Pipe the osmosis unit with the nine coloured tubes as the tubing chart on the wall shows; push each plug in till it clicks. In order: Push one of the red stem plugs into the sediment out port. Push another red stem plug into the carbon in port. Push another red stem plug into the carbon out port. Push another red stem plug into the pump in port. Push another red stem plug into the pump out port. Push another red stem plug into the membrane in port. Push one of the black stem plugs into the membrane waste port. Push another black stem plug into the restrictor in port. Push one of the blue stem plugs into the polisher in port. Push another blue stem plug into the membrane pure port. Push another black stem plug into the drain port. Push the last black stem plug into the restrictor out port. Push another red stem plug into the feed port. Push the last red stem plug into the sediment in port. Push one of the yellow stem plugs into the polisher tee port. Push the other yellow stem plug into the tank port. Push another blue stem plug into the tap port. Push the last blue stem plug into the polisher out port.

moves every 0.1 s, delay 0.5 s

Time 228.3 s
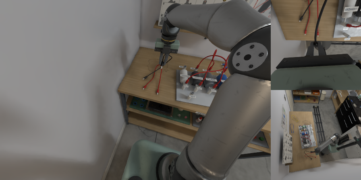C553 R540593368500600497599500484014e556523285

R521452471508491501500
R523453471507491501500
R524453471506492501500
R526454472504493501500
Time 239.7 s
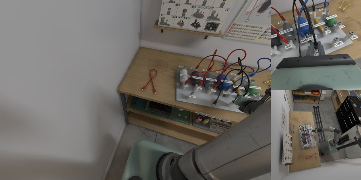C553 R653626331544558568584499446014e574521270

R500511501
hold
hold
R500507501
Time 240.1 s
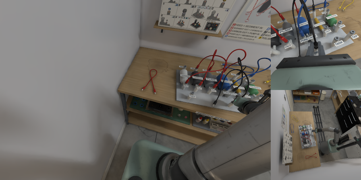C553 R653628331544557569584499446014e576522271

R500505501
R500502501
R500500500
hold
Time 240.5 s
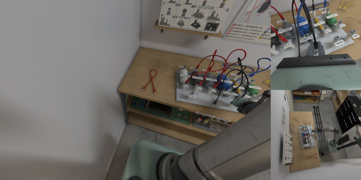C553 R653629331544557569584499446014e576523272

R500499500
hold
hold
R500499500500500500513
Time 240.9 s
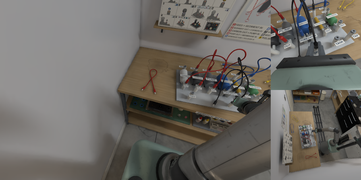C553 R653628331544558569584499446014e576522271

hold
hold
hold
R497497497500500500503
R492489489
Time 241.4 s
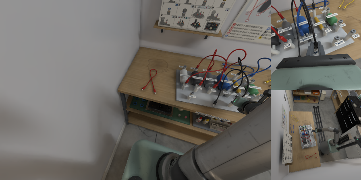C553 R653629331544558568584499446014e576522271

R488477481500499500500
R486465476499498501500
R487455479499497501500
R492448488498495501500
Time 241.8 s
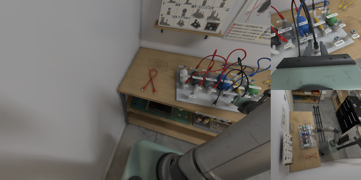C553 R652628331544558568584499446030e575522271

R497444496497493501500
R497441501495492502500
R491445508493492503500
R478457518489493504500
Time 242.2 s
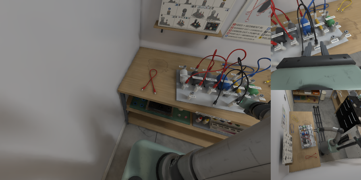C553 R647616323542559569586500448030e567517261

R469476525484495506500
R468503526478499508500
R475528524474503509500
R485542517474506510500
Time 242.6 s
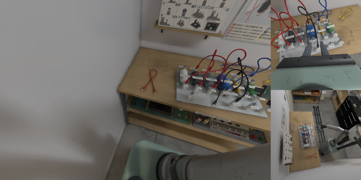C553 R645591322534563570591499458030e553514247

R493548510474507510500
R499553506474508511500
R502555505476508511500
R503553502479507511500
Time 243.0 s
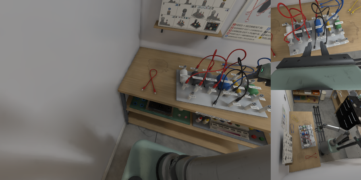C553 R632585332523583551593497463030e549514246

R502549501482506510500
R501543500487505507500
R500536499491503505500
R499526498495502503500
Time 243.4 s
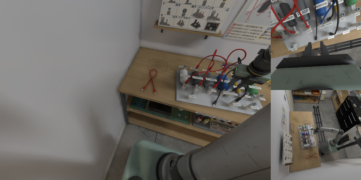C553 R630607336512599513589495454030e563517264

R500519498
R500509498500500500500
hold
hold
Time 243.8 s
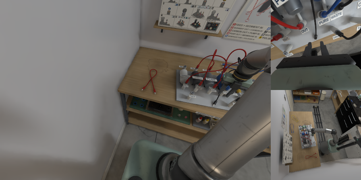C553 R630628336499599488585495448030e576527283

R499508499501500499500
R499516497502500499500
R500520496
R500520496501499499500
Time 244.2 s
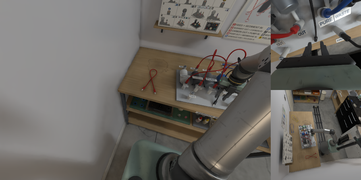C553 R630634336497599485585495447030e579531288

R500517498
R499512498500500500500
R500507499
hold
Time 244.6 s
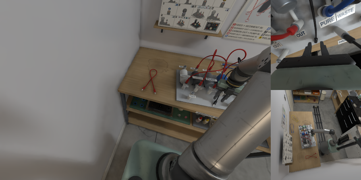C553 R630639335497599486585495447030e579531288

hold
R500499500500500500470
hold
R500500500
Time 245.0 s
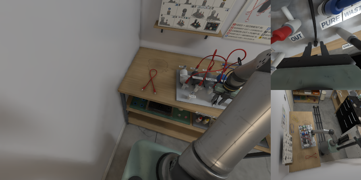C553 R630646334498599487585495448030e581533290

hold
hold
hold
R500486501
R500470501
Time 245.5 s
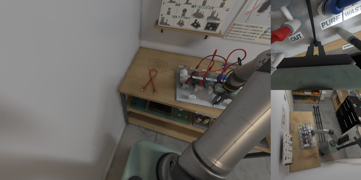C553 R630645334498599487585495448014e581533290

R500456501502499499500
R500448501504496498500
R500442500511491495500
R501442500517486493500
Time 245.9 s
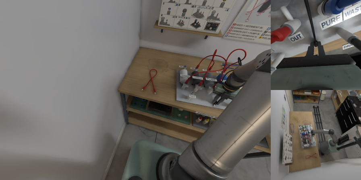C553 R630645334498599487585495448013e581533290

R504448499520484492500
R509458501521483493500
R519469502522482495500
R531479504522481497500
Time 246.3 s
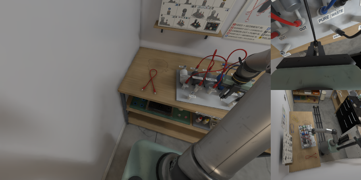C553 R630625334501600492587495451013e575526282

R543491506522481498500
R550500507522481499500
R555505507521480500500
R556509508520480502500e569531503
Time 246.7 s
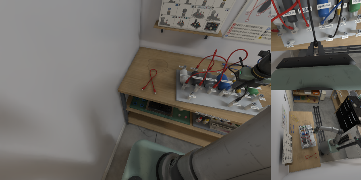C553 R633603335510597524596497473013e565517264

R553511509520480504500
R547511510520479505500
R533512512518477506500
R520515512515477507500
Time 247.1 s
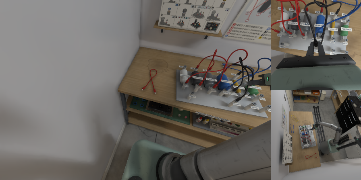C553 R652600337500583555600499501013e575520262

R509523509510483506500
R502531506506489504500
R499529503503494502500
R499522501
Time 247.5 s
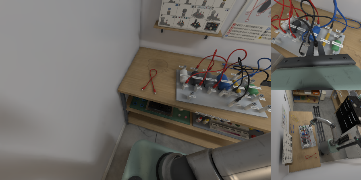C553 R674604341475564573594500533013e606537263

R499511501
hold
hold
hold
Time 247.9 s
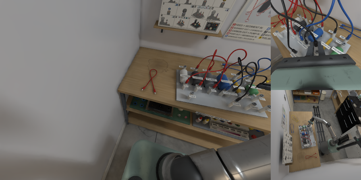C553 R678615344454551573584501554013e625559266

hold
hold
hold
hold
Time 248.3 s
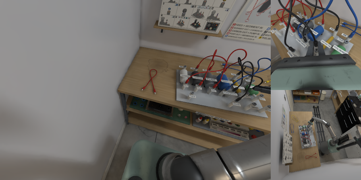C553 R678619345453551572584501554013e626563266

hold
hold
hold
hold
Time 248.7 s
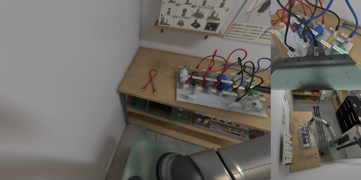C553 R678619345453551572584501554013e626563266

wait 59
R500501500
R500503500
R500504500501500501500
R500505499
R500505499
R500505500501500500500
R500505500
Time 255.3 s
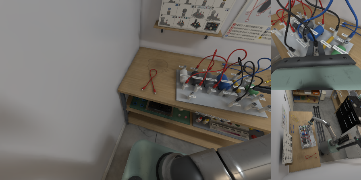C553 R678619345453551572584501554013e626563266

R501505499
R500505499
R500505499501500500500
R500505500
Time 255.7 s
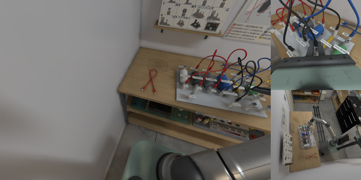C553 R677621344453550573584501554013e627564266

R501505500
R500505500
R500505500
R500506500
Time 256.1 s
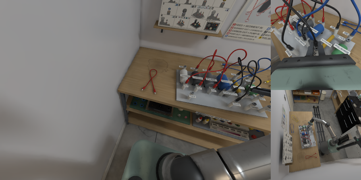C553 R678623344452549573584501554013e628565266

R500505500
R500506500
R500507500499500500500
R500508500
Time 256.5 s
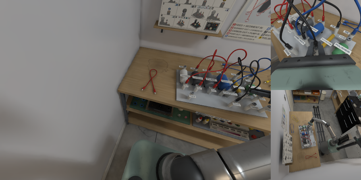C553 R678625344452548573584500554013e628566266

R500508500
R500510500
R500511500
R500512500
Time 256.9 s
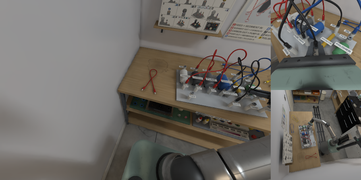C553 R678627344452548574584500554013e629567266

R500509500
hold
R500508500
R500505500
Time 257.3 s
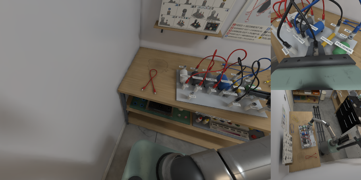C553 R678628344452547574584500554013e630568266

R500503500
R500501500
R500500500
hold
hold
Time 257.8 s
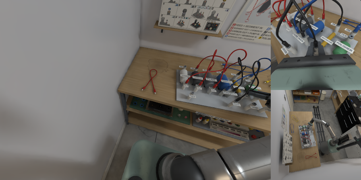C553 R678629344452547574584500554013e630568266

R500500500500500500514
hold
hold
hold
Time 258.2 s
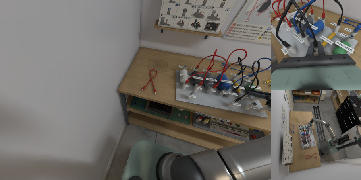C553 R678629344452548573584500554013e629567266

R502498497500500500503
R507491489
R513483479
R520477470
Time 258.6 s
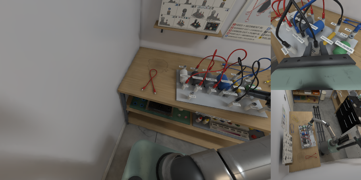C553 R678629344452548573584500554027e629567266

R524473464
R526471460
R520471462498501499500
R498477474491503495500
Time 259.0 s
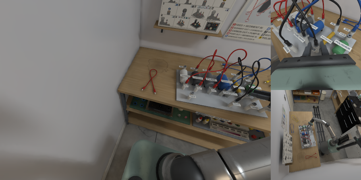C553 R680626341453548573584500554030e629567265

R475482489484505491500
R457488502479507488500
R450495509477508488500
R447497512477507489500
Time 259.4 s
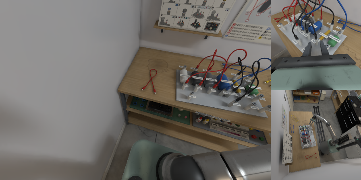C553 R690614325453549573584500554030e632570258

R448499514477507490500
R447499515477507490500
R447498515477508491500
R447499515478509493500
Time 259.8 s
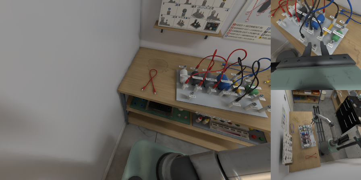C553 R678608321468572562589501546030e617547258

R446499516479509494500
R446499515481510495500
R446500515483511497500
R445500514484513498500
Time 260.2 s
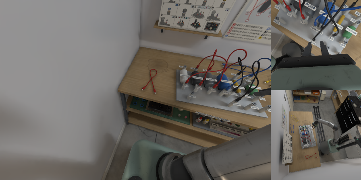C553 R655607327486592536594500535030e590527264

R444500514486514499500
R443500513489515500500
R443501513491517500500
R442501513493518500500
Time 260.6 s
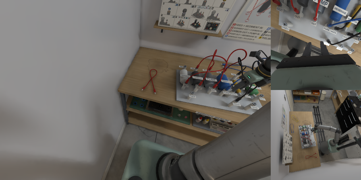C553 R631607334498600508598500521030e572520269

R442502513495518501500
R443504514495518502500
R444507516494517503500
R445511520492516504500
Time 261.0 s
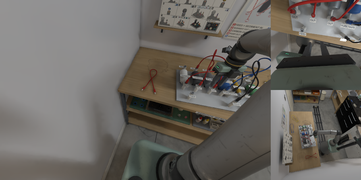C553 R606607340500599489600500499030e563519272

R447514522489514505500
R450518525487512506500
R452522526485510508500
R456525529484508510500
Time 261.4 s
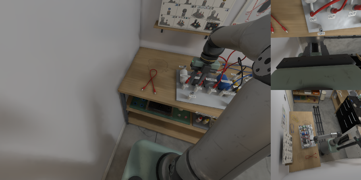C553 R581608346495598481596500472030e558519275

R459528530483506511500
R461530529482505511500
R462531528482504512500
R465530523484503512500
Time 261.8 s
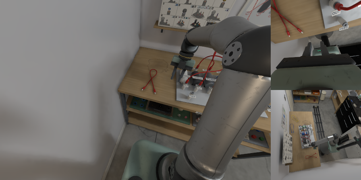C553 R558615356482593466588500453030e557525290

R468528517487503510500
R472524510490503508500
R477521503493502506500
R483517496496501503500
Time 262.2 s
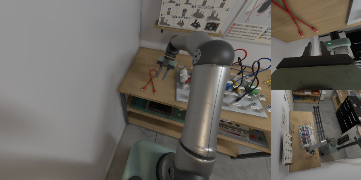C553 R539627369465576445584499445030e557545314

R489511494498501502500
R495505496
hold
R500500500
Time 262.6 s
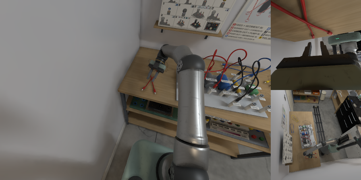C553 R526639375453559434581500442030e556567330

hold
R499501499
R496505494501501499500
R492510489501502499500
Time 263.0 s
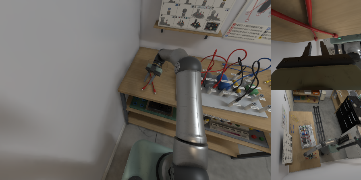C553 R522643373451556433581500441030e555571332

R491511487
R491510488
R492509490
R495507493
R498503497
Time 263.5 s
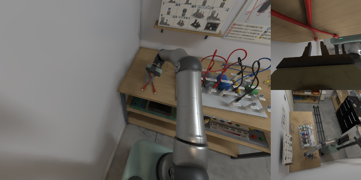C553 R521644372451556434580500441030e555569331

hold
R500500500500500500470
hold
hold
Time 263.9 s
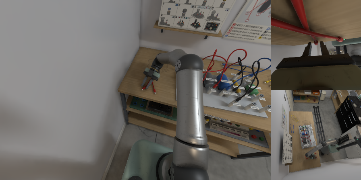C553 R517648367450557434580500440030e554566330

hold
hold
hold
R502487503
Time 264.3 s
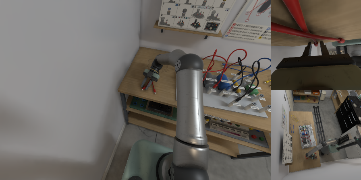C553 R517649366450557434580500440023e554566330

R504474506501500499500
R503463506502500498500
R500456504504500497500
R492452499510500493500
R484452494515501488500
R479453491518501485500
